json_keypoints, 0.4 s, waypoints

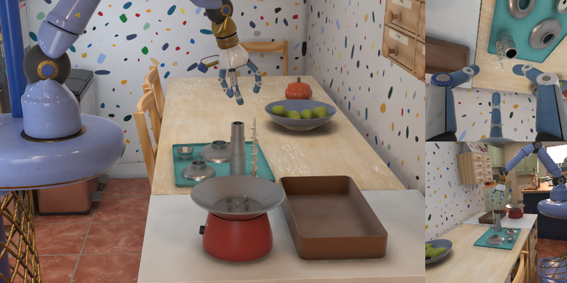R 550 207 277, 26 12 -96, 20 96 17, 68, tips 0 -42 147, 36 21 147, -36 21 146. Base. Camera 420 -1446 717, 3 94 -33, 100 -3 -1
{"arm": {"points": [519.1, 192.9, 391.8, 541.0, 164.5, 269.1, 559.0, 249.3, 284.2], "thumb": [0.0, -42.0, 146.5], "index": [36.4, 20.8, 146.7], "middle": [-36.4, 21.2, 146.5]}, "base": [0.0, 0.0, 0.000]}

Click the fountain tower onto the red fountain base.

{"arm": {"points": [534.6, 242.4, 348.5, 557.1, 211.7, 226.5, 544.7, 298.6, 234.2], "thumb": [0.0, -42.2, 146.5], "index": [36.2, 21.3, 146.7], "middle": [-36.3, 21.4, 146.7]}, "base": [0.1, 0.1, 0.000]}
